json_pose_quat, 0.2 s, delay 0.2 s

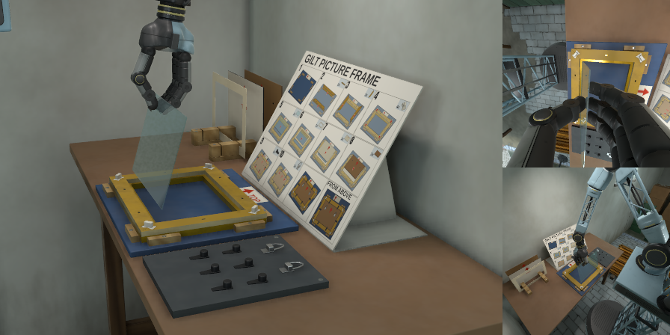R 483 64 218, -20 -1 -98, 98 -9 -20, 0, tips 0 -11 175, 30 9 177, 0 9 178, -30 9 178. Base. Camera 26 -1308 538, 42 85 -31, 90 -45 0
{"arm": {"position": [0.483, 0.064, 0.218], "rotation": [0.064, -0.733, -0.673, 0.076], "gripper": 0.000, "thumb": [0.000, -0.011, 0.175], "index": [0.030, 0.009, 0.177], "middle": [0.000, 0.009, 0.178], "ring": [-0.030, 0.009, 0.178]}, "base": [0.000, 0.000, 0.000]}

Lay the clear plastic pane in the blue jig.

{"arm": {"position": [0.480, 0.068, 0.195], "rotation": [0.066, -0.733, -0.671, 0.095], "thumb": [0.000, 0.009, 0.165], "index": [0.030, 0.001, 0.174], "middle": [0.000, -0.001, 0.173], "ring": [-0.030, -0.001, 0.173]}}
